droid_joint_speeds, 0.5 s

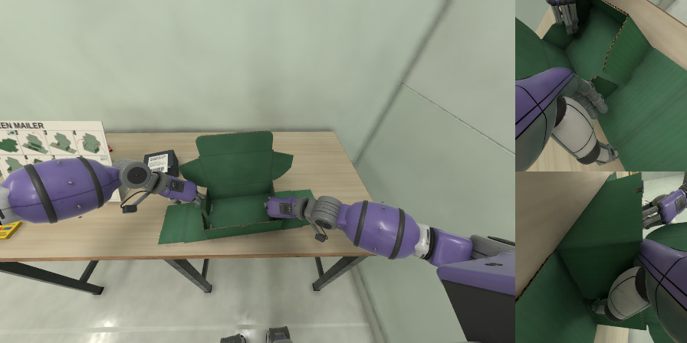R joints 31 52 -61 107 33 -18 -41, 421 -116 23, 70 1 -71, 4 100 6, 0, tips 13 39 124, 21 51 124, 6 51 125, -10 43 56. L joints 81 53 -100 94 94 -38 -65, 453 188 55, 30 15 -94, 3 99 17, 46, tips 15 -16 125, 24 -77 125, 6 -77 125, -10 -40 66. Torso joints 536. Base. Camera 85 -10 572, 68 -9 -73, -14 -99 0

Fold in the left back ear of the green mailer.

[0.00, 0.00, 0.00, 0.00, 0.00, 0.00, 0.00, 1.00, 0.000, 0.000, 0.000, 0.000, 0.000, 0.000, 0.000, 0.000, 0.000, 0.000, 0.000, 0.000, 0.26, -0.36, -0.24, 0.28, -0.85, -0.47, 1.10, 0.51, 0.000, 0.000, 0.000, 0.000, -0.002, 0.002, 0.001, -0.001, 0.002, 0.000, 0.000, 0.000, 0.000, 0.000, 0.000, 0.000]
